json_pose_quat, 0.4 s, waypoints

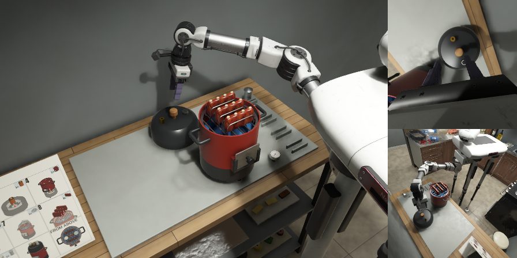R 768 361 241, -1 23 -97, 100 1 -1, 56. Base. Camera -205 546 956, 71 -18 -68, -28 -96 -3
{"arm": {"position": [0.768, 0.361, 0.241], "rotation": [0.085, -0.701, -0.704, -0.077], "gripper": 0.056}, "base": [0.000, 0.000, 0.000]}

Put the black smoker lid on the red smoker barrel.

{"arm": {"position": [0.788, 0.371, 0.163], "rotation": [0.092, -0.706, -0.697, -0.092]}}
